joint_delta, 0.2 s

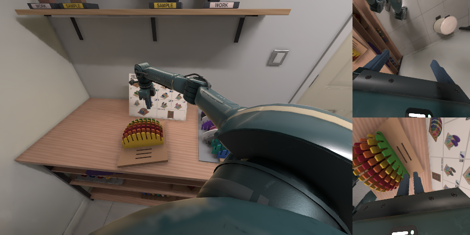R joints 78 34 -70 45 -107 92 -28, 613 -360 175, 0 0 -100, 60 -80 1, 13. L joints 169 73 -126 119 -51 115 -131, 271 330 458, 1 0 -100, 0 100 0, 110. Torso joints 468. Base. Head -45 41. Camera 89 -60 585, 54 -54 -65, -71 -71 0

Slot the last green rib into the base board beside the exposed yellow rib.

R499503500504501500501500 L502500501502502500503500 B519520470
